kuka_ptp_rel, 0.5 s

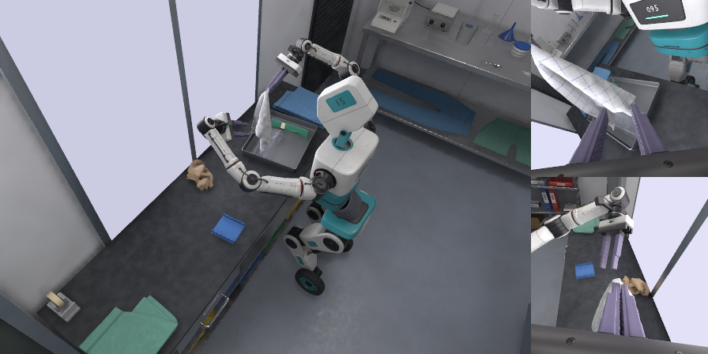R joints 135 26 -94 67 -33 72 154, 485 18 518, 18 77 -61, 97 -23 -1, 2. L joints 106 43 -73 54 144 -109 -104, 486 201 385, -21 -80 -56, -69 53 -49, 40. Torso joints 253. Base. Camera -290 1231 1639, 33 -53 -78, -81 -58 6

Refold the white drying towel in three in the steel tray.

R: GRIP(2.4)
L: PTP_REL {A1 -0.97, A2 0.77, A3 -1.81, A4 -0.35, A5 2.67, A6 1.20, A7 4.89}
L: GRIP(35.9)
